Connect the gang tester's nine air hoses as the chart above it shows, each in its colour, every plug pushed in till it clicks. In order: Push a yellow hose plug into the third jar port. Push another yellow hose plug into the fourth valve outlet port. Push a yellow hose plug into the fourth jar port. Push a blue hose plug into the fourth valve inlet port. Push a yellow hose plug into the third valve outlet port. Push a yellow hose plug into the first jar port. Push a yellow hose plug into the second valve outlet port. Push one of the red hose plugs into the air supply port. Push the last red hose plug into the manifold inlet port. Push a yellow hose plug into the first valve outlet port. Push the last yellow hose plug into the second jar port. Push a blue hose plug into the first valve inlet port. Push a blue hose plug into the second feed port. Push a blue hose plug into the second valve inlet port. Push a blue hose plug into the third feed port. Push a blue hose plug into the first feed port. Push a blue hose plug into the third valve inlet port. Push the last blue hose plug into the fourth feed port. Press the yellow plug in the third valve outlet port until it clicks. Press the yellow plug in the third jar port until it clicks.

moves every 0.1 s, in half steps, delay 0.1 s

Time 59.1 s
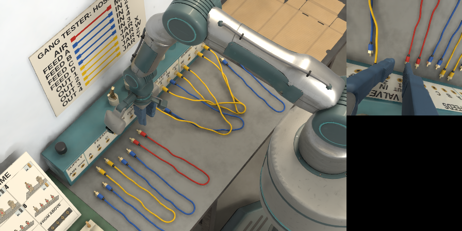C559 R465853457496600495437493422024e507704442

R476500438498498501500
R484500456498498501500
R492498479
R500496496498500501505
R503496501
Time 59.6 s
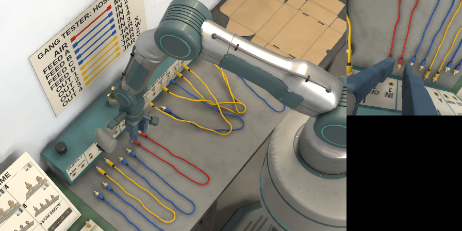C559 R460854445496600495438493422024e502704432

hold
R503498498500498500497
hold
hold
hold
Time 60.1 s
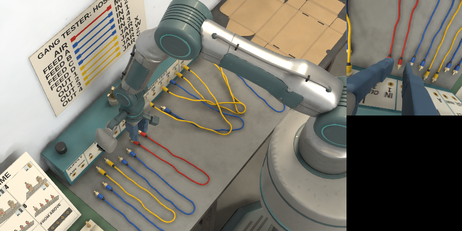C559 R460854445496600494439493421026e502704432

hold
hold
R504496502
hold
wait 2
R502516496500498500493
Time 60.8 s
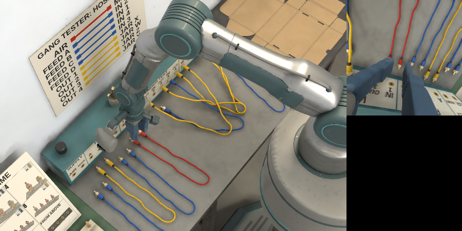C559 R460854445496600494439493421026e502704432

R500536493500494500500
R501552495
R502556499501498502500
R504550500
R504534500
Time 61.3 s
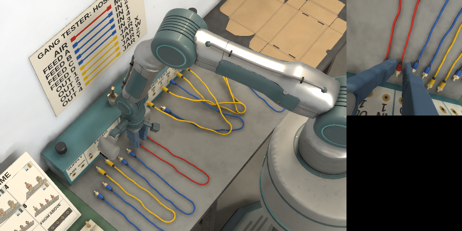C559 R460866444496600494441493419019e500713433

R503520498
R502510499
R503504501
R503502501
hold
hold
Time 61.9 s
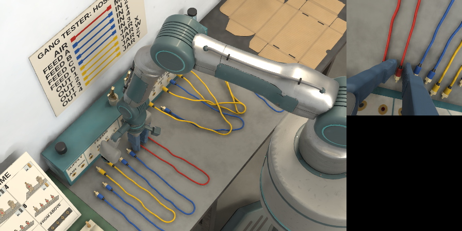C559 R460870444496600494441493419019e499718433

R503502501489500509496
R502502499477500516500
R503502501480500514500
R503502501492500507500
R503502501500500500485
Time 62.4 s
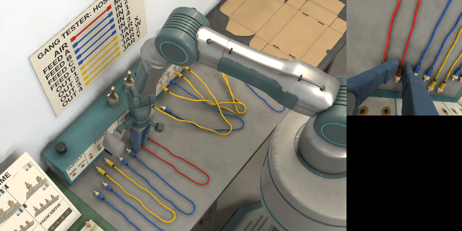C559 R460870444487597482443478421015e501719439

hold
hold
hold
hold
hold
R502476496
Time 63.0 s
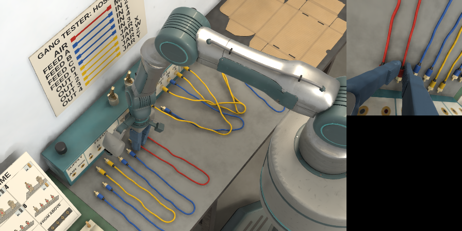C559 R460870444487598482443478421010e501719439

R503448489498502501500
R500418477498502504500
R502402467
R499396462497502502500
R497398458492502502500
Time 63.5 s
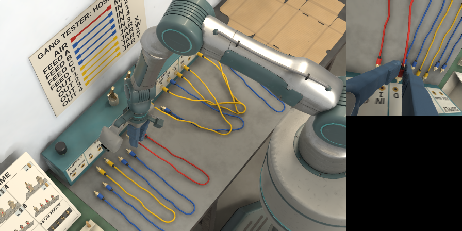C559 R459852438485597482442477422010e503704435

R488406451492500502500
R476416442493502504500
R460434431491502505500
R446454423490502506500
R437478419491504508500
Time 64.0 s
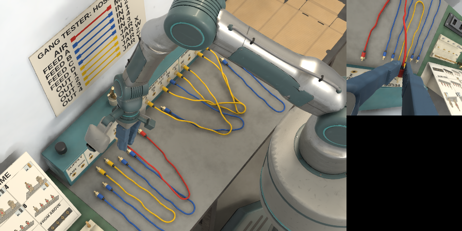C559 R452831423481595476442469425010e508686425

R432496422491504508500
R428518431491502508500
R428538443492502507500
R432560463493504508500
R440576484495504507500
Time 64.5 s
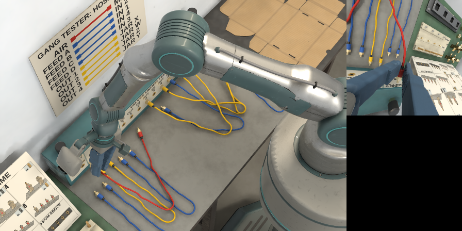C559 R432835404476592470441461429009e501694414

R450582501496502505500
R459580510
R472568512
R484552512500502504500
R494528510
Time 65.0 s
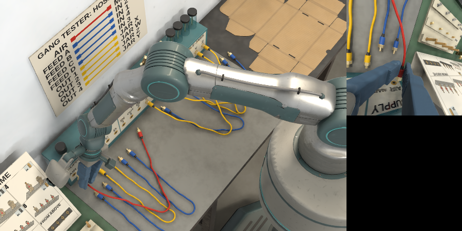C559 R420856404474591467441458431009e493718414

R501508506
hold
hold
R499500503
R498502504
R498502504
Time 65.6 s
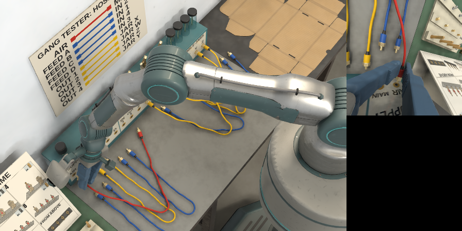C559 R419859405472591468441458431010e493723415

R498498504
R497496506
R495496507
R492498509
R490498510
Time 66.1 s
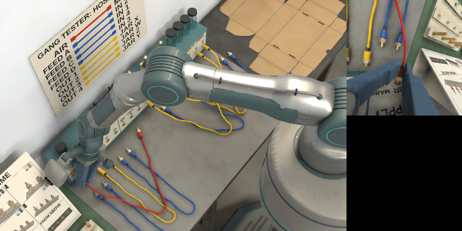C559 R417859406472591468441458431010e493725415

R486498512
R485498513
hold
R493498508
hold
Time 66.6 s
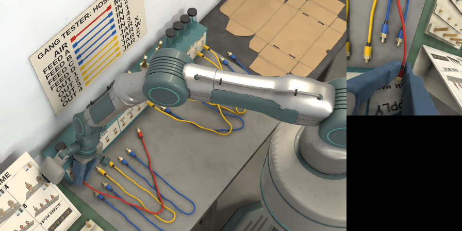C559 R415859408473591467441458431009e493727416

hold
R497498502501500502500
R500498500501500502514
R502498499501500502506
hold
hold
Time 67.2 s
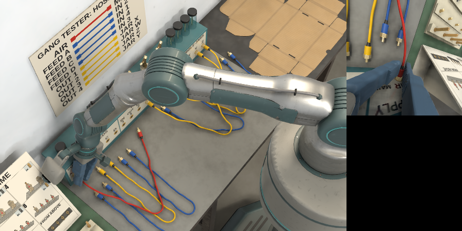C559 R415859408473591468441458431015e493727416

R504494500
R506472499
R513454502
R533460525502504499500
R560480551504508495503
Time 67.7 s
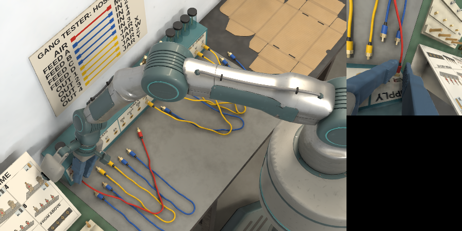C559 R417853409472591468441458431016e493722416

R573492566506510494500
R575498570506510494505
R575502570505510493500
R575502570505510493500
R575502570506510494500
